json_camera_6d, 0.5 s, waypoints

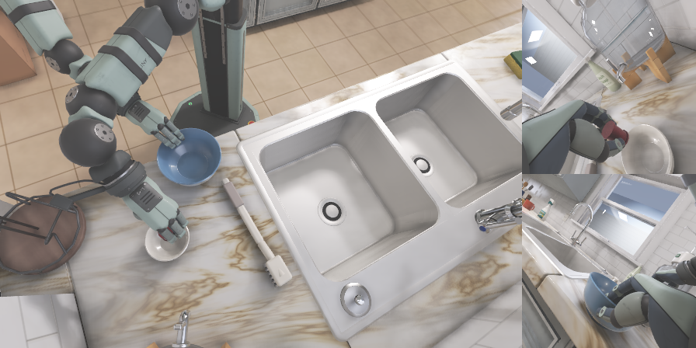R -198 -88 637, 47 48 74, 63 41 -66, 0, tips 12 33 104, 17 45 105, 3 44 106, -10 44 102. L -177 107 495, 1 57 82, -83 -46 32, 17, tips 13 -25 104, 17 -55 105, 3 -52 106, -10 -49 102. Camera 1528, 10 -39 -92
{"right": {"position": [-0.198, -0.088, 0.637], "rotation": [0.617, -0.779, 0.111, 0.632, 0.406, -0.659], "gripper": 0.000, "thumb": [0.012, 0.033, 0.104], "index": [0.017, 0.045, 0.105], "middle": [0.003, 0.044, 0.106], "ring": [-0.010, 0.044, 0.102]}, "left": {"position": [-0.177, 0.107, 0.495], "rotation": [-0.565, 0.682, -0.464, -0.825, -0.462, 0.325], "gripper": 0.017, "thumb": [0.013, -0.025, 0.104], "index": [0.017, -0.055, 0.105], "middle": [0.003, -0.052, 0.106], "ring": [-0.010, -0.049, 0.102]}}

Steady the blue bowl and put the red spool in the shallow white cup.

{"right": {"position": [-0.198, -0.088, 0.638], "rotation": [0.617, -0.779, 0.111, 0.633, 0.407, -0.659], "gripper": 0.000, "thumb": [0.012, 0.049, 0.098], "index": [0.016, 0.033, 0.100], "middle": [0.004, 0.038, 0.103], "ring": [-0.010, 0.042, 0.101]}, "left": {"position": [-0.190, 0.132, 0.513], "rotation": [-0.620, 0.660, -0.425, -0.783, -0.481, 0.395], "gripper": 0.001, "thumb": [0.013, -0.035, 0.102], "index": [0.018, -0.050, 0.104], "middle": [0.004, -0.045, 0.104], "ring": [-0.010, -0.048, 0.102]}}
